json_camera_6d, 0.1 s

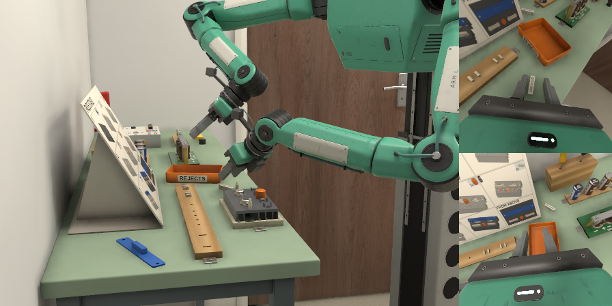R -93 -56 1484, -73 66 15, 1 -21 98, 30. L -1 52 1399, -50 53 68, 73 -16 67, 34. Base. Camera 388, -1 -98 -21
{"right": {"position": [-0.093, -0.056, 1.484], "rotation": [-0.681, -0.717, -0.148, 0.013, -0.214, 0.977], "gripper": 0.030}, "left": {"position": [-0.001, 0.052, 1.399], "rotation": [-0.462, -0.830, 0.312, 0.730, -0.156, 0.666], "gripper": 0.034}, "base": [0.000, 0.000, 0.000]}

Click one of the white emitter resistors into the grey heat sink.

{"right": {"position": [-0.093, -0.056, 1.484], "rotation": [-0.681, -0.717, -0.148, 0.013, -0.213, 0.977], "gripper": 0.030}, "left": {"position": [-0.003, 0.056, 1.400], "rotation": [-0.458, -0.831, 0.316, 0.736, -0.155, 0.659], "gripper": 0.034}, "base": [0.000, 0.000, 0.000]}
